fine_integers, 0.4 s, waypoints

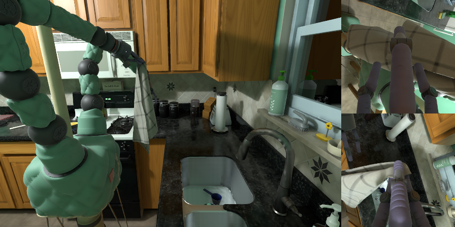R 303 216 822, 60 67 -44, 47 15 87, 4. L 322 350 562, 25 -69 -68, 67 -38 63, 63. Camera 483 -767 842, -3 95 -30, 100 2 -2
30332,21554,82156,11591,21788,14968,360,32186,34954,56158,21051,9842,-877,6343

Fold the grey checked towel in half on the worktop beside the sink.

30306,21509,82151,11605,21829,14887,0,32127,34984,56137,21053,9841,-877,6343
